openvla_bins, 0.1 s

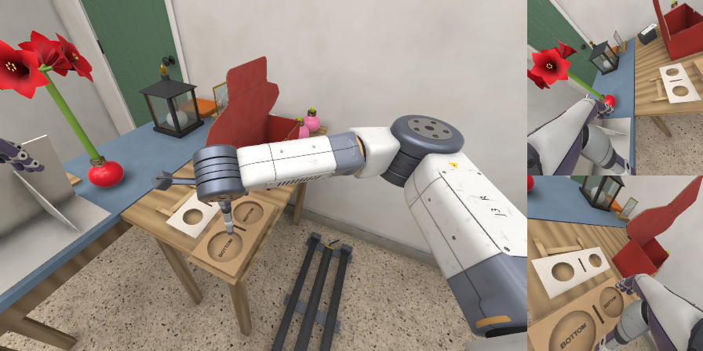R -75 84 504, 2 78 63, 1 -63 78, 96, tips 15 -12 123, 21 106 124, 4 106 125, -13 107 122, -28 104 102. L -434 20 344, 0 77 64, 6 64 -77, 96, tips 15 12 123, 21 -106 124, 4 -106 125, -13 -107 122, -28 -104 102. Base. Head -4 40. Camera 1298, 0 -77 -64

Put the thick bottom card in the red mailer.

128 130 130 128 129 128 255 128 128 128 128 128 128 128 128 128 128 128 128 128 128 128 128 128 128 128 128 128 255 128 128 128 128 128 128 128 128 128 128 128 128 128 128 128 128 128 128 128 128
